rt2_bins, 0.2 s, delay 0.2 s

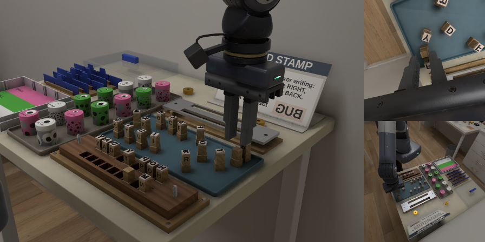R 381 -361 63, 0 0 -100, 42 91 0, 19. Base. Camera -165 -457 333, 86 30 -41, 34 -94 1

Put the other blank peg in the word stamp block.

0 128 128 119 128 128 128 210 128 128 128
